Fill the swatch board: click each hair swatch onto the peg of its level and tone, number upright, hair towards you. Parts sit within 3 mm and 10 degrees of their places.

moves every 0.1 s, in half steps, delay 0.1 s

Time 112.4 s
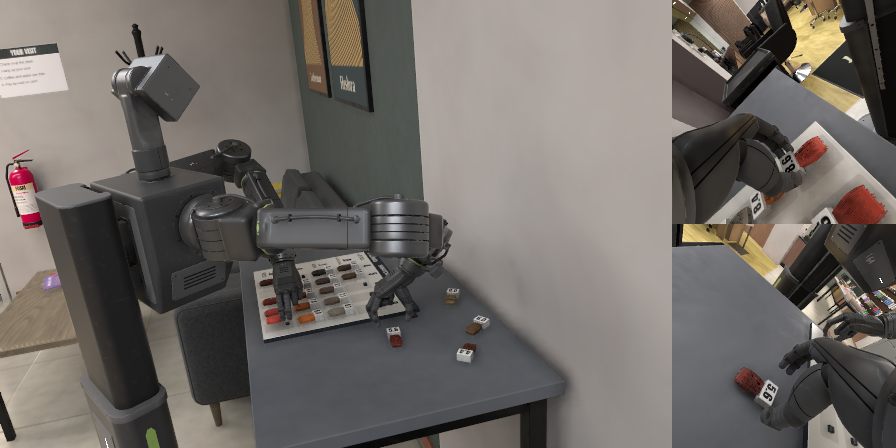C518 R514643509500600500400500496052t512506604i520571605m505571605r491534556l482533550e515570449 L454643529500600500485500599023t513480604i520445605m506445605r492464547l482465542e421566610

hold
hold
R496498501 L496500501
R494498503 L494500503
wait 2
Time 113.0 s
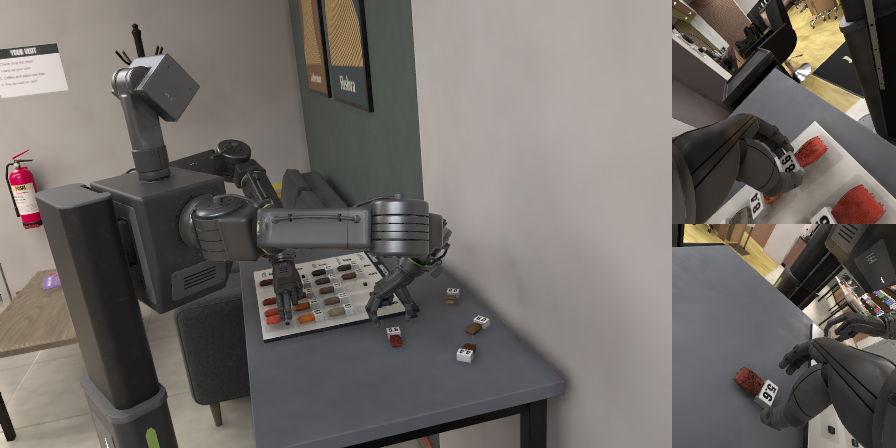C518 R514643509500600500400500496052t512506604i520571605m505571605r491534556l482533550e515570449 L454643529500600500485500599023t513480604i520445605m506445605r492464547l482465542e421566611

hold
R497508500t500503500i500497500m500499500 L499502501500498500500
R497516500t500506500i500494500m500495500 Lt504470489i498515495m499513494
R499524501 L496504501t504469488m499514494
R497528503t500505500i500495500m500495500 L496504501500498500500i497516495
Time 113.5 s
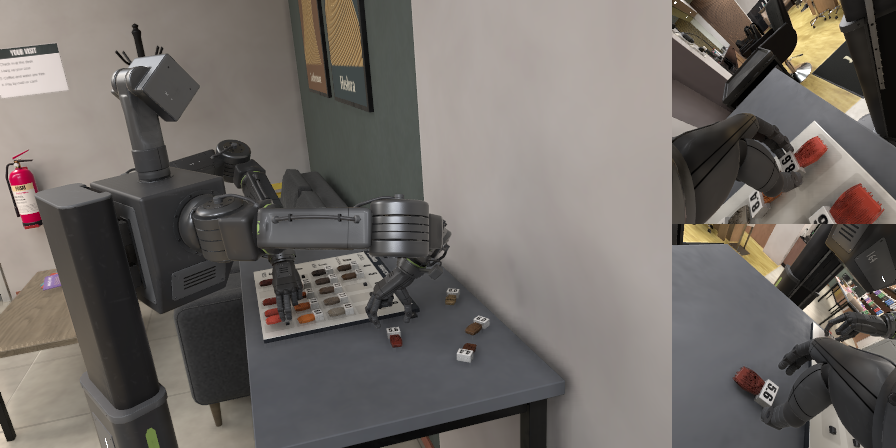C518 R514644509500600500400500496048t512509604i520569605m505570605r491534556l482533550e516571450 L454643529500600500484500599023t513480604i520445605m506445605r492464547l482465542e421566611

R496524501t500504500i500495500m500495500 L497508500i497516494
R497518500t500504500i500495500 L497512500
R497510500t500504500m500496500 L497514500
Rt500504500i500496500m500496500 L496518498
